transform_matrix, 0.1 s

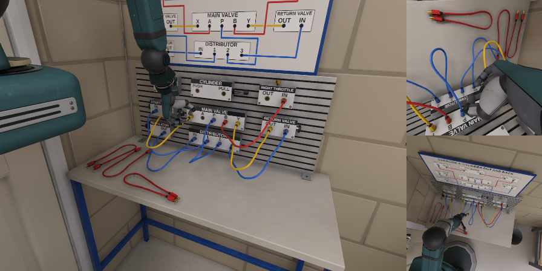R 557 -14 221, 71 -47 -52, -9 67 -74, 13, tips 17 27 107, 17 66 108, 6 43 74. Camera -59 -391 466, 81 43 -39, 47 -88 2
matrix: -0.697 -0.092 0.711 0.557 -0.573 0.668 -0.475 -0.014 -0.431 -0.739 -0.518 0.221; gripper: 0.013; thumb: 0.017 0.027 0.107; index: 0.017 0.066 0.108; middle: 0.006 0.043 0.074

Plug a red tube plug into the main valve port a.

matrix: -0.725 -0.070 0.685 0.509 -0.528 0.695 -0.488 -0.008 -0.442 -0.715 -0.541 0.241; thumb: 0.017 0.028 0.106; index: 0.017 0.066 0.107; middle: 0.006 0.043 0.075
